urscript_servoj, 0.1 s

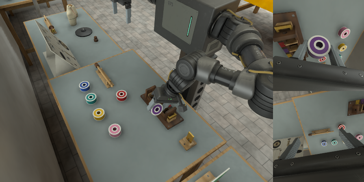R joints 139 30 -93 132 -75 46 -163, 345 -175 354, 0 0 -100, 0 100 0, 110. L joints 102 51 -104 138 -65 -14 62, 441 235 128, 29 -26 -92, 88 -32 36, 57. Torso joints 744. Camera 796 591 795, -38 -54 -75, -82 58 0
servoj([2.4211, 0.5323, -1.6151, 2.3073, -1.3156, 0.7965, -2.8450]) # right
rq_move(0) # right
servoj([1.7878, 0.8951, -1.8144, 2.4007, -1.1318, -0.2380, 1.0893]) # left
rq_move(123) # left
set_torso([0.744])

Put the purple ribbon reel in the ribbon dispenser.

servoj([1.7303, 0.9160, -1.7641, 2.4400, -1.0060, -0.0706, 1.3074]) # left
rq_move(136) # left
